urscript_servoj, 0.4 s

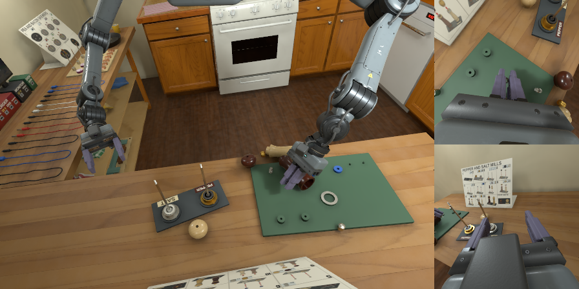R joints 15 43 -41 87 -9 15 38, 580 -170 186, 70 69 -18, 70 -71 0, 78. L joints 13 63 -43 92 -32 -3 -134, 464 346 77, 43 -42 -80, -70 -71 0, 11. Torso joints 700. Base. Camera 898 328 686, -64 -28 -71, -29 95 -11
servoj([0.2577, 0.7420, -0.7200, 1.5137, -0.1493, 0.2685, 0.6687]) # right
rq_move(43) # right
servoj([0.2205, 1.0994, -0.7583, 1.6021, -0.5668, -0.0485, -2.3442]) # left
rq_move(225) # left
set_torso([0.700])
set_base([0.000, 0.000, 0.0000])

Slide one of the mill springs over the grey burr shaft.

servoj([0.2579, 0.7412, -0.7204, 1.5118, -0.1489, 0.2695, 0.6679]) # right
servoj([0.2691, 1.0469, -0.7032, 1.8537, -0.6679, -0.3476, -2.1054]) # left
rq_move(254) # left
